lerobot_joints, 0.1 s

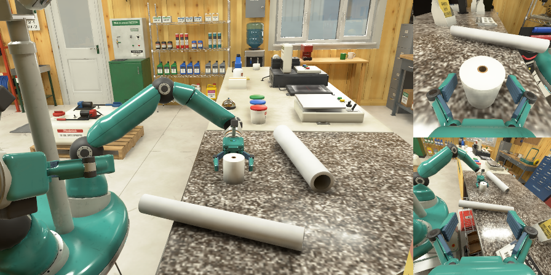R joints 44 -4 93 52 107 56, 349 -314 290, 33 89 -31, 94 -27 23, 96. L joints 20 43 78 50 83 54, 557 174 43, 4 -95 -31, -100 -4 0, 96. Torso joints 522. Camera 584 -705 491, -12 93 -36, 99 11 -3
{"right_j1.pos": 44.5, "right_j2.pos": -3.9, "right_j3.pos": 93.2, "right_j4.pos": 51.9, "right_j5.pos": 106.6, "right_j6.pos": 55.6, "right_grip.pos": 100, "left_j1.pos": 19.7, "left_j2.pos": 43.3, "left_j3.pos": 78.4, "left_j4.pos": 49.6, "left_j5.pos": 82.5, "left_j6.pos": 53.9, "left_grip.pos": 100, "t1.pos": 522.1}

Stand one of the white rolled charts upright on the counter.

{"right_j1.pos": 44.4, "right_j2.pos": -4.0, "right_j3.pos": 93.2, "right_j4.pos": 51.9, "right_j5.pos": 106.6, "right_j6.pos": 55.6, "right_grip.pos": 100, "left_j1.pos": 20.0, "left_j2.pos": 43.2, "left_j3.pos": 77.8, "left_j4.pos": 49.4, "left_j5.pos": 83.1, "left_j6.pos": 54.2, "left_grip.pos": 100, "t1.pos": 522.1}
